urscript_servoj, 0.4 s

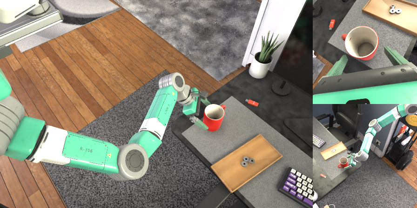R joints 45 48 -81 81 7 -85 84, 616 -118 66, 42 -50 -76, -77 -64 0, 110. Torso joints 170. Base. Camera 121 -469 947, 34 48 -81, 78 -62 -4
servoj([0.7921, 0.8423, -1.4209, 1.4052, 0.1258, -1.4759, 1.4660])
rq_move(0)
set_torso([0.170])
set_base([0.000, 0.000, 0.0000])

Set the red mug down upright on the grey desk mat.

servoj([0.8134, 0.8376, -1.4083, 1.6373, 0.1234, -1.6960, 1.4668])
